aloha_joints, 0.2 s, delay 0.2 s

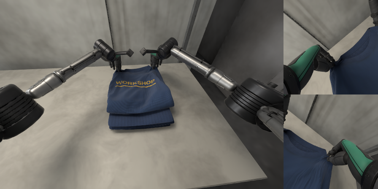R joints 80 26 -65 63 41 -55 36, 749 -147 94, 18 1 -98, 98 7 18, 0, tips 14 40 125, 21 53 126, 2 51 126, -12 47 122, -28 49 109. L joints 83 15 -69 56 39 -55 39, 749 62 89, 17 -2 -98, -98 10 -17, 0, tips 16 -40 124, 22 -52 126, 4 -49 126, -13 -47 122, -27 -49 110. Torso joints 210. Base. Head -6 36. Camera 159 -9 460, 70 -8 -71, -10 -99 2
[1.440, 0.261, -1.199, 0.985, 0.688, -0.960, 0.687, 0.00, 0.016, -0.040, 0.124, 0.022, -0.052, 0.126, 0.004, -0.049, 0.126, -0.013, -0.047, 0.122, -0.027, -0.049, 0.110, 1.398, 0.448, -1.138, 1.103, 0.719, -0.959, 0.623, 0.00, 0.014, 0.040, 0.125, 0.021, 0.053, 0.126, 0.002, 0.051, 0.126, -0.012, 0.047, 0.122, -0.028, 0.049, 0.109, 0.210, 0.000, 0.000, 0.000, -0.104, 0.629]

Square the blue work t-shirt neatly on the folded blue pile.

[1.441, 0.252, -1.202, 0.965, 0.693, -0.954, 0.682, 0.00, 0.020, -0.077, 0.103, 0.019, -0.028, 0.115, 0.005, -0.039, 0.120, -0.013, -0.047, 0.122, -0.027, -0.049, 0.110, 1.396, 0.439, -1.137, 1.084, 0.727, -0.957, 0.608, 0.00, 0.020, 0.081, 0.102, 0.019, 0.029, 0.114, 0.005, 0.039, 0.119, -0.012, 0.048, 0.122, -0.027, 0.050, 0.109, 0.210, 0.000, 0.000, 0.000, -0.105, 0.629]
